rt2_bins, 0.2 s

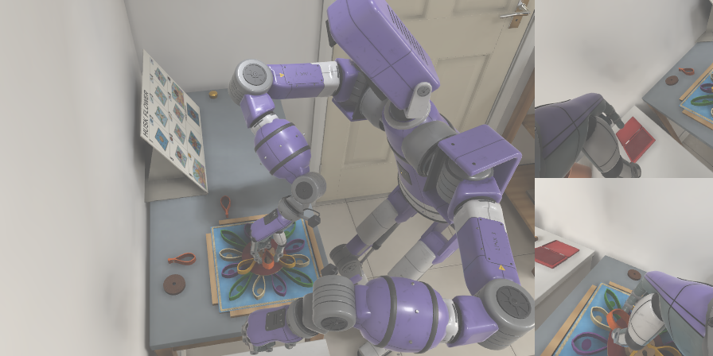R 463 34 90, 8 23 -97, 95 -33 1, 14, tips 15 27 124, 15 66 125, 7 44 63, -10 42 56. L 578 283 221, 1 0 -100, -87 50 -1, 41, tips 15 -8 124, 15 -85 125, 6 -43 74, -10 -41 66. Base. Camera 742 635 1106, -29 -61 -74, -90 43 -1

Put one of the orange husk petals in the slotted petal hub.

0 130 132 121 128 128 135 255 128 128 128 128 128 128 128 128 128 128 128 128 128 128 128 128 128 128 147 128 128 128 128 128 128 128 128 128 128 128 128 128 128 128
